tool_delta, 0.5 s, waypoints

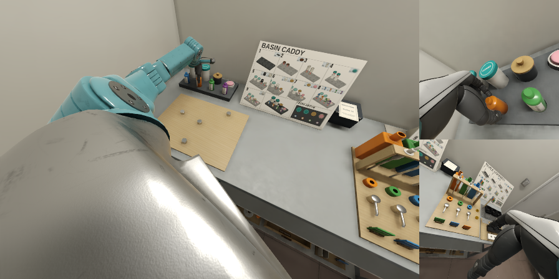R 547 277 -173, 0 100 0, 83 0 56, 96, tips 15 -12 123, 21 106 124, 4 106 125. L -63 464 751, 0 100 -1, 7 -1 -100, 23, tips 15 -20 125, 15 -74 125, 7 -44 74. Base. Camera 538, 0 82 57, 100 0 0

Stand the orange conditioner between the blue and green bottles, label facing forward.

L500499500500500551499t500500500i500501500m500500500 B500500500
